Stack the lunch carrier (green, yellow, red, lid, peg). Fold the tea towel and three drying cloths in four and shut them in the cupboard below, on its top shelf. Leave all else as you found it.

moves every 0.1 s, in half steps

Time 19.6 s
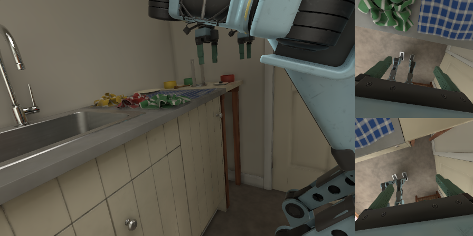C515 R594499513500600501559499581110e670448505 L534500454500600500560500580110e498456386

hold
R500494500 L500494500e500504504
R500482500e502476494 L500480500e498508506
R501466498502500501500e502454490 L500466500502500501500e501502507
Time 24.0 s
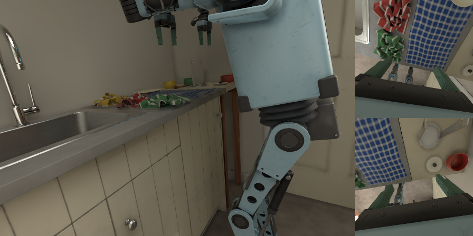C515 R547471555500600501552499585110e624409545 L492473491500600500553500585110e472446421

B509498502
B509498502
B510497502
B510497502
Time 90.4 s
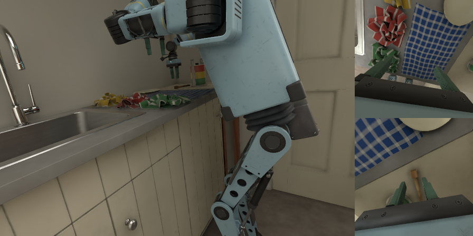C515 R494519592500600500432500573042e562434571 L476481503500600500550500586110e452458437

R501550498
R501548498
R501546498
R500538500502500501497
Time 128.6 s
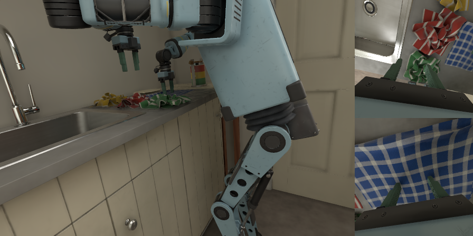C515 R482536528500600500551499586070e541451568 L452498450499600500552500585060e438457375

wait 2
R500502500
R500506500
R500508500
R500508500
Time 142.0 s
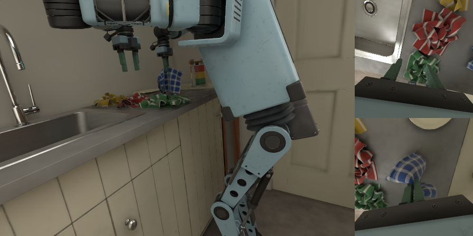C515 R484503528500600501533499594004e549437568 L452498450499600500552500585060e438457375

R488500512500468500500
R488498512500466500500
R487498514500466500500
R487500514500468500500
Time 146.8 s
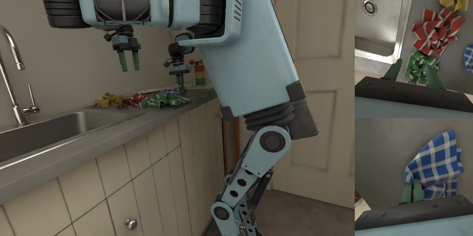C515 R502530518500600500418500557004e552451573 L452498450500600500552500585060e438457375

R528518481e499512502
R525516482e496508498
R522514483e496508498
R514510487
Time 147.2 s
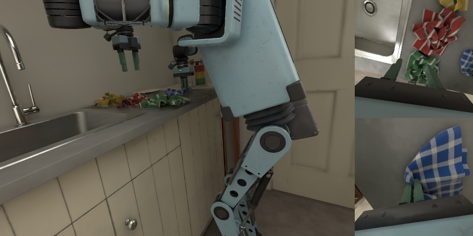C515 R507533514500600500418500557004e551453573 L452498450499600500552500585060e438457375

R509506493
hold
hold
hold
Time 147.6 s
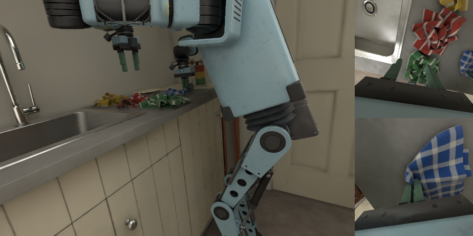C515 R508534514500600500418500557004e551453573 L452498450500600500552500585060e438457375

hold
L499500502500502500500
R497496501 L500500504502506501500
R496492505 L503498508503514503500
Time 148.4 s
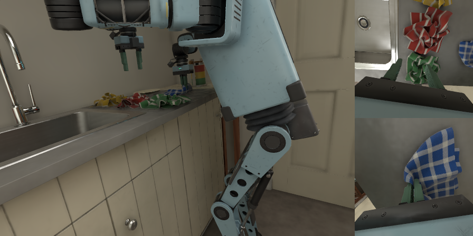C515 R506530516500600500418500557004e553451573 L453497455496600507570498571060e437457377

R492482508 L507496518508530506500
R493482510 L507496518508530506500
R493482510 L508496521508530506500
R492482509 L508496521508530506500
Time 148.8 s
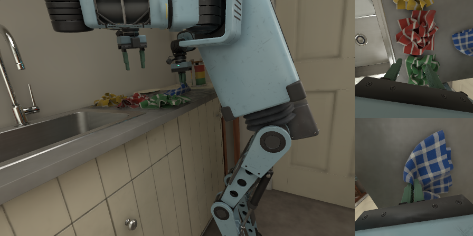C515 R505526518500600500418500557004e554448573 L455496459494599514585498553060e437458379

R492482509 L508498521508528506500
R492480509 L509498519508528506500
R493480510e506498501 L509496519508530506500
R493482510 L508494521509530504500
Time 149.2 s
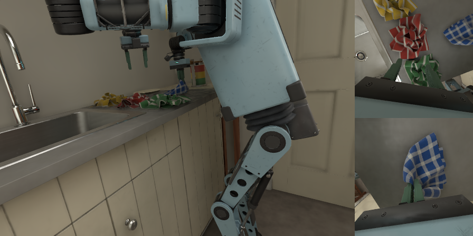C515 R503521520500600500418500557004e556447574 L457496464493597522595499533060e437459380

R493482510 L510496522509528504500
R493478512 L513496525510528502500e499504506
R492476514 L515496526511530500500e500504504
R491474516 L517496527513532499500e499508502
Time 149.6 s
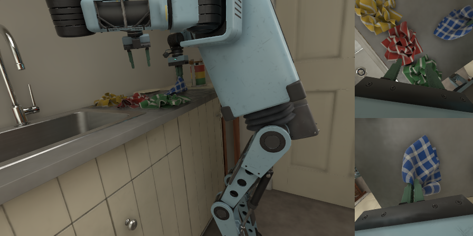C515 R502516523500600500418500557004e558445574 L460495469498595531599498511060e437460381

R491474516 L519496528514532497500
R493474517 L519496528512530497500
R490470518 L518494529514530497500
R493474517 L518498529514530497500
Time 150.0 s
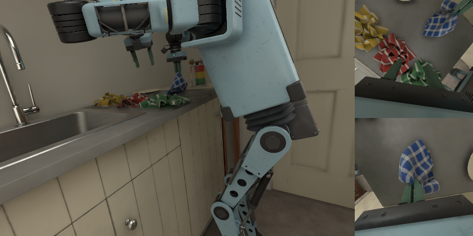C515 R500511527500600500418500557004e560443574 L464494475508591540599496487060e436463382

R491474516 L519496528512532497500
R491474516 L519494528512532497500
R493474517 L519496528514530497500
R492474518 L521496526514530497500
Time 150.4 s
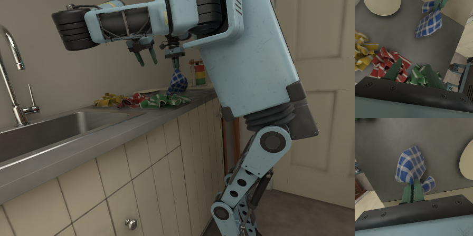C515 R498505530500600500418500557004e561441574 L468493481520587545593497464060e436467385

R491474516 L519496526512530498500
R492476514 L518494525512528498500
R495480513e502500501 L515496522512524498500
R495484511 L510498513507518499500
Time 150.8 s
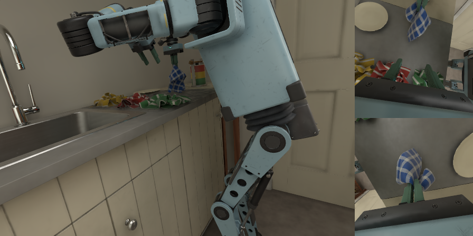C515 R497500533500600500418500557004e562439574 L472492486531583547584500446060e436471389

R498492506 L506498507505510498500
R499498502 L503500503
L500500500
hold
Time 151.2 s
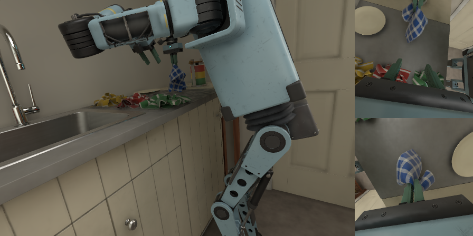C515 R496499534500600500418500557004e563439574 L472492487533582548582500443060e437472390

hold
hold
hold
hold
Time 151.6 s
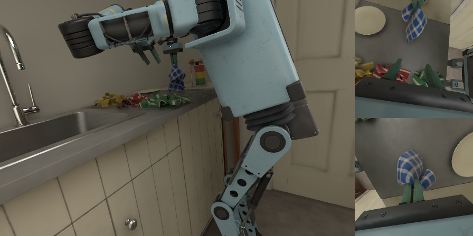C515 R496499534500600500418500557004e562439574 L472492487532582548583500444060e437472390

hold
R496500500
R492502503
R482506507
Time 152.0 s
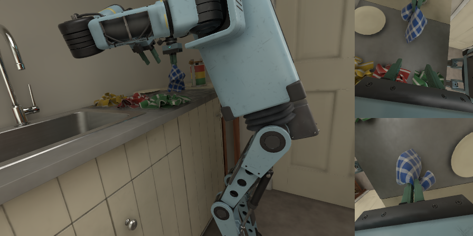C515 R495500534500600500418500557004e562439573 L472492487532582548583500444060e437472390

R471508512
R463508515
R462508517
R466510514
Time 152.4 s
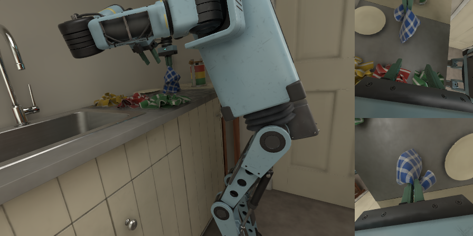C515 R487501537500600499418501557004e557440572 L472492487532582548583500444060e437472390

R470514509
R483518499
R498520490
R509522484e498514504
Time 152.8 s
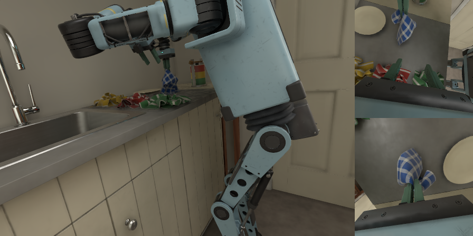C515 R485505537500600500418500557004e553441571 L472492487532582548583500444060e437471390

R513526479
R515526480
R517526481
R519526480
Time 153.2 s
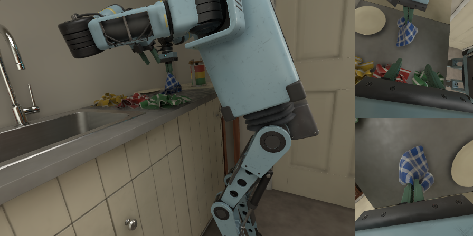C515 R488511532500600500418500557004e553443572 L472492487532582548583500444060e437472390

R522526479
R526528481
R526528481
R526526481
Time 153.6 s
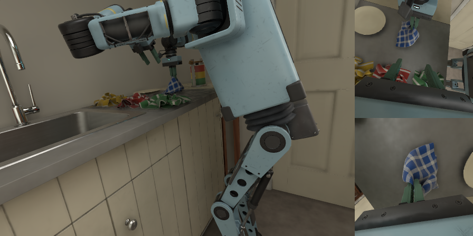C515 R493517528500600500418500557004e554445573 L472492487532582548583500444060e437472390

R526526481
R526526481e504518506
R526526481e502520505
R526528481e499512502
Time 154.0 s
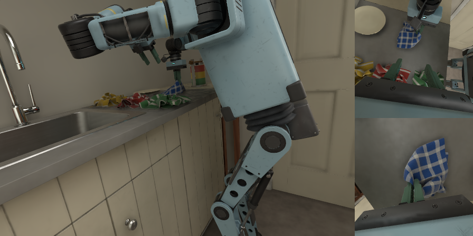C515 R498523524500600500418500557004e555448574 L472492487533582548583500444060e436472390

R526524481e498506499
R526522481e498508499
R526520481e501512503
R525518482
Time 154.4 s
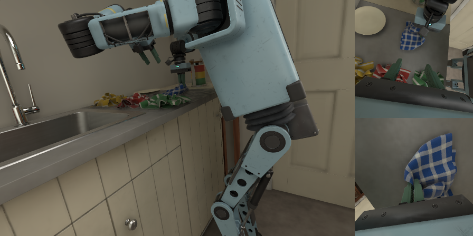C515 R505528520500600500418500557004e555450574 L472492487532582548583500444060e437471390

R526518481
R524516480
R524516480e493494497
R522516483e492484494
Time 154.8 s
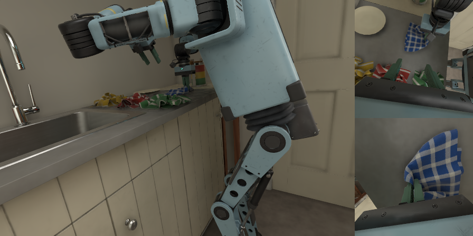C515 R510532515500600500418500557004e554451574 L472492487532582548583500444060e437472390

R519512486e492488494
R513508490
R509506495
R503502497
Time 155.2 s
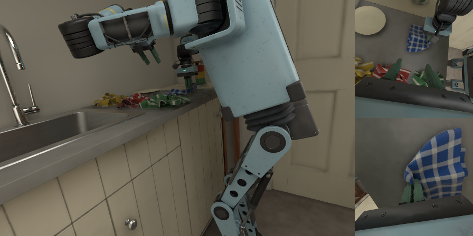C515 R512533514500600500418500557004e553449573 L472492487532582548583500444060e437472390

hold
R500500500
hold
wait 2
R500500500500500500506
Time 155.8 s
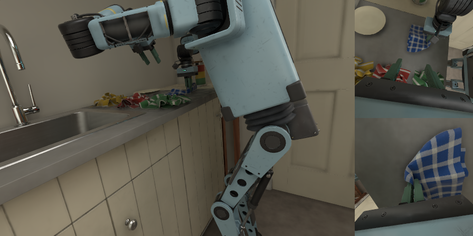C515 R513533514500600500418500557004e553449573 L472492487532582548583500444060e437472390

R503500499
R503500499501500498515
R504500500
R507500499498500499507
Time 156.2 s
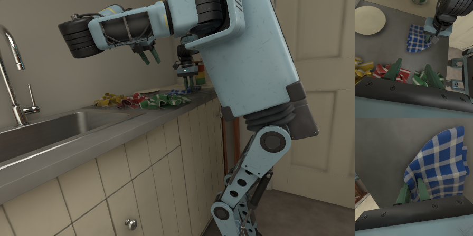C515 R513533513500600500418501557027e553449573 L472492487532582548583500444060e437472390

R513500499495500496500
R520500500494500493508
R523500501495500491500
R527500503495500491500
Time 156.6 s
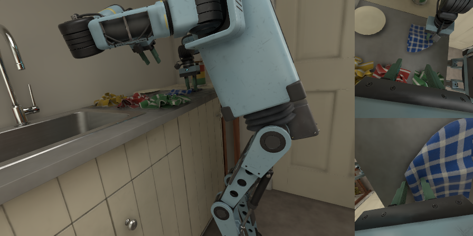C515 R517533514505600496418506557036e555450574 L472492487532582548583500444060e437472390

R527498507495500491500
R526498511494500493500
R527498514494500493500
R527498514494500493500e525486502
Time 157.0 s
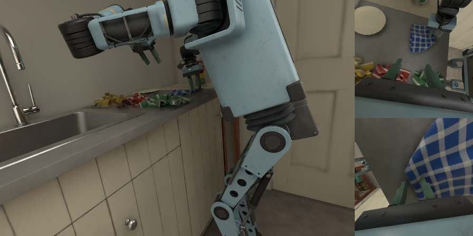C515 R524533516511599492418514556036e562450576 L472492487532582548583500444060e437472390

R527498514497500492500
R525498513496500494500
R527498514494500493500
R526496515494500493500
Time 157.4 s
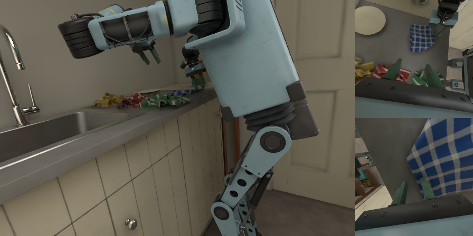C515 R529533519516598488419520556036e568449577 L472492487532582548583500444060e437472390

R521492518498500495500 L501502503497500501500
R516486520499500497507 L500506504495500502495
R502468527502500501500 L503512508491500507500
R485452535506500507511 L505518513487500510495
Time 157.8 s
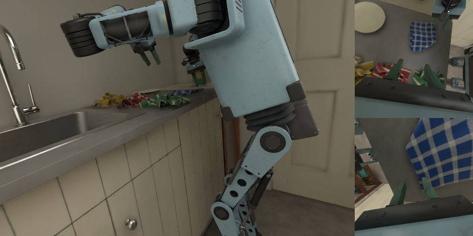C515 R531527524516598488419520556049e576448578 L473494488530585543582500443051e437471392

R471444542509500510500 L508524517484500513500e503478543
R461444544508500512500 L508532521481500514500e506476553
R449452548510500513500 L514542528476500516500
R440466548510500513500e494490498 L517550536475500518500
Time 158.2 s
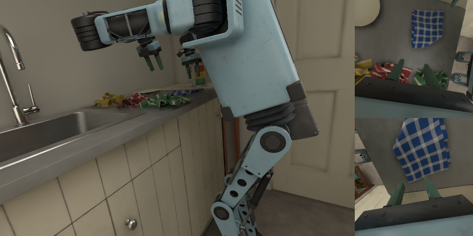C515 R522516534507600495418509557050e581443577 L475502493520594529582500443050e438466404

R435474546508500512500 L521550537475500518500
R441482540507500509500 L519544532478500517500
R459490526506500507500 L513532521485500511500
R477494514504500506500 L506516511493500506500
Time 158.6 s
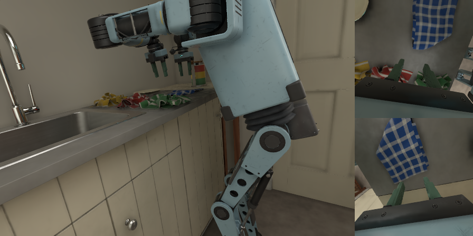C515 R511513541501600499418501557050e577441577 L479510500511598515582500443050e443464420

L503508503497500503500
hold
hold
hold
R500492500
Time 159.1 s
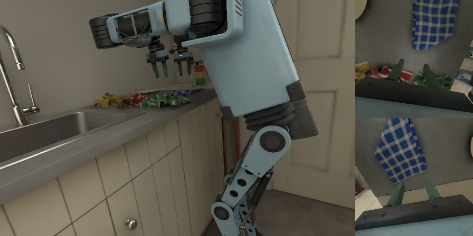C515 R510512542500600500418500557050e577441577 L479511500510599514582500443050e443464421

R499484497500498500500
R498466495500494500500
R497446492500490500497
R495432491500488500500e501478492
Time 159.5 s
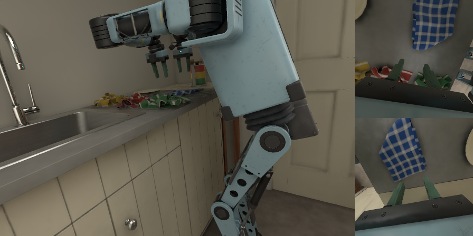C515 R510507541500600500416500554049e578438576 L479511500510599514582500443050e443464421

R496428490500486500500e499478491
R496426490500486500500e498472488
R496422490500486500500e497472488 L499498502
R497424488500486500500
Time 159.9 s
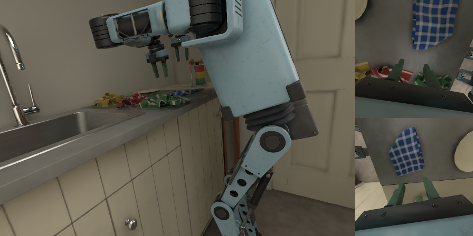C515 R509488539500600500410500544047e578432573 L479511500510599514582500443050e443464421

R497426488500486500500
R494424489500486500500
R494426489500488500497
R495432491500488500500
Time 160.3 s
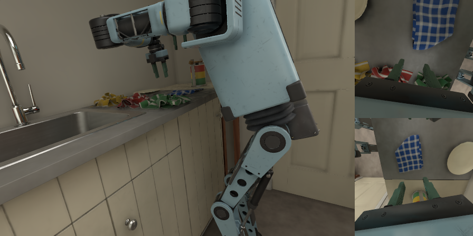C515 R508472536500600500406500535047e577425570 L479511500510599514582500443050e443465421

R497440492500490500500
R498458495500492500500
R499478497
R498492499
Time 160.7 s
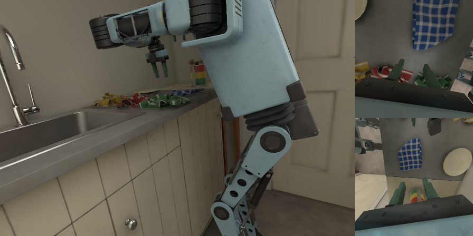C515 R508463535500600500404500529044e576421568 L479511500510599514582500443050e443465421

hold
hold
hold
R502500501
R503500503
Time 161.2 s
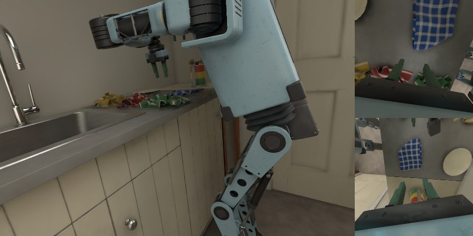C515 R508462535500600500404500529044e576421568 L479511500510599514582500443050e443465421

R504498506500502500500
R506498511503504499500
R507496514503504499500
R510496517502504501500e518496499
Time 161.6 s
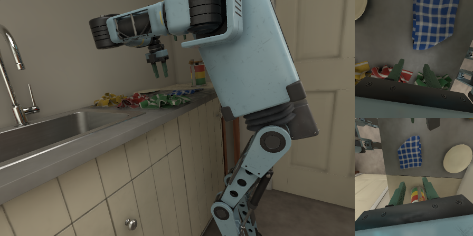C515 R509462537500600501405500531044e578421568 L479511500510599514582500443050e443465421

R513494521503506503500e525494498
R516492524504508502500e529496499
R517494527504510502500e528496497
R518494529504510502500e532496496
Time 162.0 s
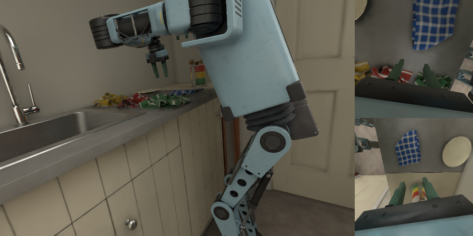C515 R513460543498600504407497537044e584420567 L479511500510599514582500443050e443465421

R523492532503510503500e536496496
R526490535501510503500e540498498
R528492536501512503500e539500495
R530496537501512503500e541504496
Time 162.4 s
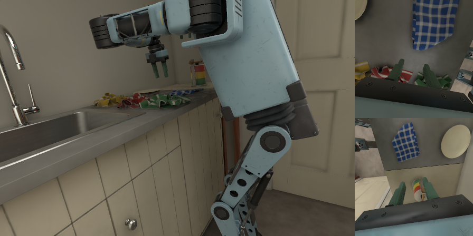C515 R518459550496600505411495545044e592420567 L479511500510599514582500443050e443465421

R533494536501512503500e545504495
R535494535500512504500e546506494
R537498535500514504500e548510494
R537500535498514506500e547516496
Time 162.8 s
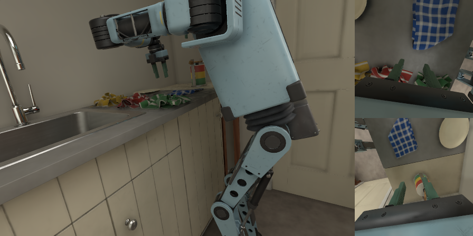C515 R526458558493600505416492554044e602422566 L479511500510599514582500443050e443465421

R538500534498512506500e547518496
R539508532496510505500e547522496
R539508530495510507500e545526495
R538512527493510506500e545530497
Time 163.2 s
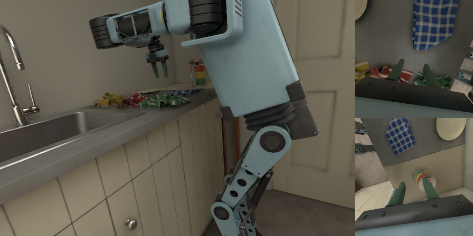C515 R535459565489599502421490561044e613427565 L479511500510599514582500443050e443464421

R534516523493508506500e539534499
R530518521492508508500e535536500
R527522518491506507500e532542501
R523524512489502506500e527544503
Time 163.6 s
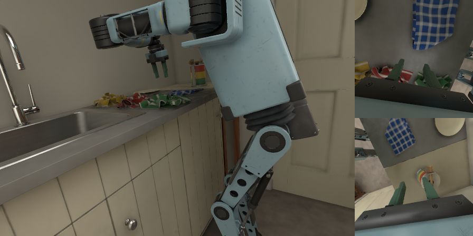C515 R541464570483598495425490565044e621436565 L479511500510599514582500443050e443465421

R518526508489500506500e522546505
R511528505488500508500e517546505
R506530502488498508500e512548507
R501530498491494507500e505546509
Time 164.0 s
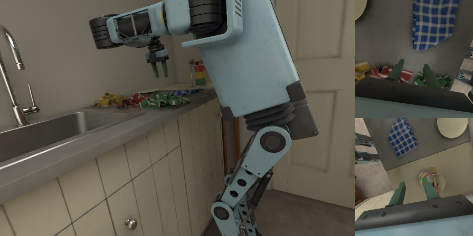C515 R543470570478596486424492565044e625446567 L479511500510599514582500443050e443465421

R494528493491492507500e500546511
R487530490489490506500e492546514
R484526487491488505500e487540514
R479526482491488505500e480536516
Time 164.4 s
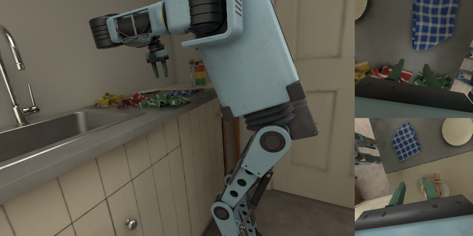C515 R540476568475594477420493559044e624456569 L479511500510599514582500443050e443464421

R474522480493486506500e474534519
R471518477494484504500e469536517
R470516474497482503500e466526518 Le500498500
R468514473498482504500e465520516
